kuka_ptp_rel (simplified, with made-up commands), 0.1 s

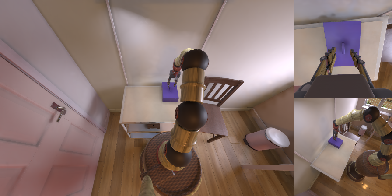R joints 32 29 28 74 0 49 -8, 595 -354 167, 1 0 -100, -42 -91 0, 53. Torso joints 230. Base. Camera 45 159 951, 52 -22 -83, -38 -92 0

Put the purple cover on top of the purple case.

PTP_REL {A1 0.02, A2 -0.68, A3 -0.44, A4 0.04, A5 0.00, A6 1.01, A7 -0.03}
GRIP(88.4)
